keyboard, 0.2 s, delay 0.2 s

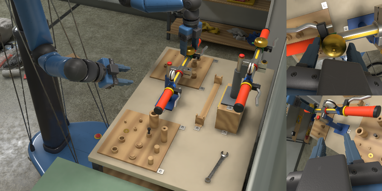R -68 800 1076, 70 50 51, 20 55 -81, 42. L 189 878 1369, 1 100 0, -75 1 -66, 61. Base. Camera 1088, -1 64 77, 100 1 0

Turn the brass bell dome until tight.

L> e2 x14
